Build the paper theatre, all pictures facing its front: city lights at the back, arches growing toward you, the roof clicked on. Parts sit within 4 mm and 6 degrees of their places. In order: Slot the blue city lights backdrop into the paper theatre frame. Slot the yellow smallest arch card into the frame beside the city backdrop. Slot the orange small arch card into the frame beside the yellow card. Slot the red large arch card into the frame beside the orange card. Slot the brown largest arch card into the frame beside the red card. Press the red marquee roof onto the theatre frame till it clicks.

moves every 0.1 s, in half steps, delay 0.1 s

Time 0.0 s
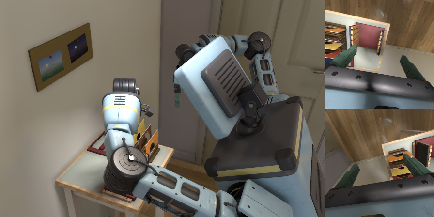C532 R523668544501600501459501409110e599608558 L469670468500600500460500408110e477632394

hold
B502501505
B506503518
B511505535
B516508550
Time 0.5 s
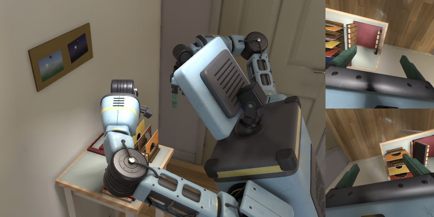C532 R518668541500600501462501407110e595608558 L467669464500600500463500407110e477632391

B520510560
B522511565
B521510563
B519509557
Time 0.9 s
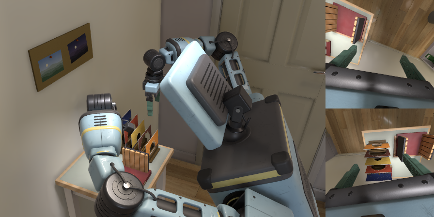C532 R488668524501600501480501402110e564608555 L452670438500600500481500402110e476632370

B515508547
B510505532
B504502515
hold
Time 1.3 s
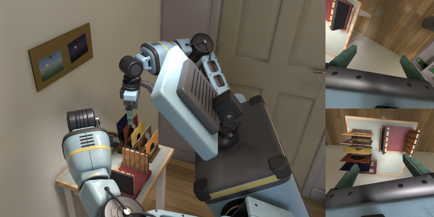C532 R470668509501600501492501400110e538608549 L445670419500600500494500400110e479632353

hold
hold
hold
R496504504500494500460
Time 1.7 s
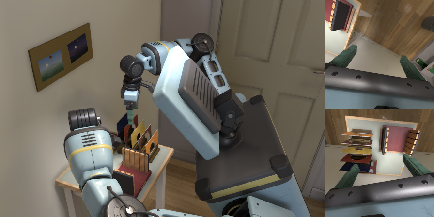C532 R471668510500600501492501400110e538608549 L446670420500600500493500400110e479632353

R496508514500486500460
R492512528500476500460
R487518538500464500500
R481526550500452500500
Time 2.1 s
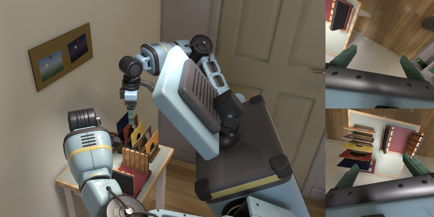C532 R470670514500600501506501400110e537611551 L446670420500600500493500400110e479632353

R477532560500442502460
R477534566500438502460
R477534568500436500460
R475534568502434500460
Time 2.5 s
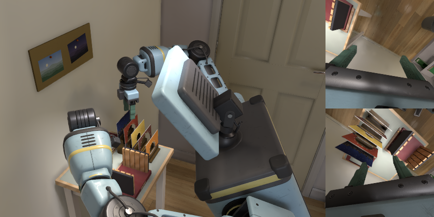C532 R465677527500600500548500412057e537619557 L446670420500600500493500400110e479632353

R475534566502434502466 L500500500
R479530560500442502500
R481526552500450500500
R483520544502458500500
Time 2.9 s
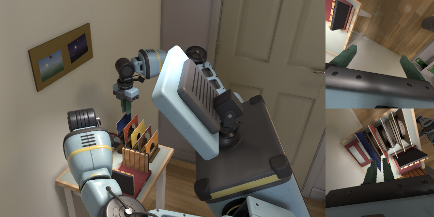C532 R460684541500600500582500443016e536627561 L446670420500600500493500400110e479632353

R487516534502466500500
R492512524500480500500
R494508516500492500500
hold
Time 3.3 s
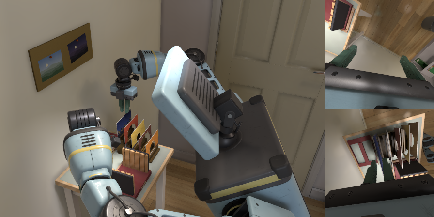C532 R458687548500600500593500462016e534630561 L446670420500600500493500400110e479632353

hold
hold
R500500500
R500504500
R500514498
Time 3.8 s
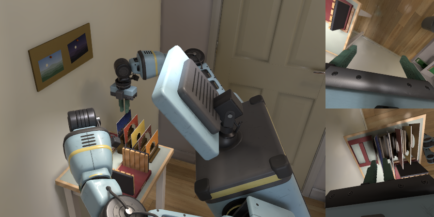C532 R457687548500600500593500462016e534630561 L446670420500600500493500400110e479632353

R500528498
R500536498500498502500
R500536500
R504528498500500500500
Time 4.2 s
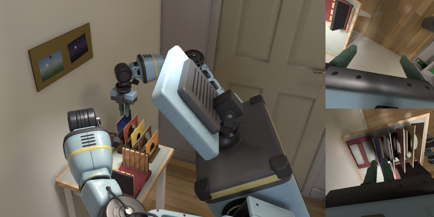C532 R457694548500600500593500463016e534632562 L446670420500600500493500400110e479632353

R508520496
hold
hold
hold
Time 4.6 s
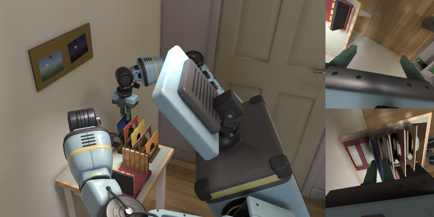C532 R458697547500600500593500463016e534633563 L446670420500600500493500400110e479632353

R500500500500500500484
hold
hold
hold
R500494500
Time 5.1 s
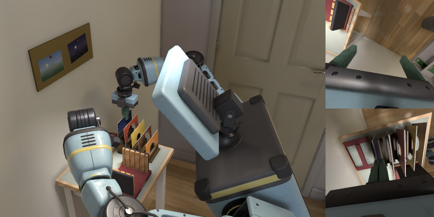C532 R458697547500600500593500463001e534633563 L446670420500600500493500400110e479632353

R500486500
R498474496
R498462492
R492458478
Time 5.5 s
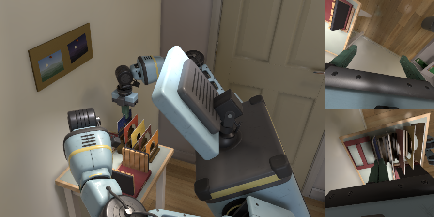C532 R458694547500600500593500463000e534632563 L446670420500600500493500400110e479632353

R483466458
R473476434
R465482417
R464484407
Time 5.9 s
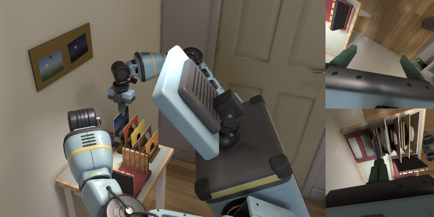C532 R455687538500600500593500463000e530627558 L446670420500600500493500400110e479632353

R468488403
R478490404
R492494400e465486459
R510496404e474498476
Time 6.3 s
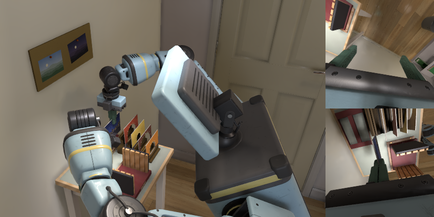C532 R448684517500600501593500463000e519621547 L446670420500600500493500400110e479632353

R525500416e484502488
R533502435498502500500e494500494
R535504451e498506502
R529502469e498510506
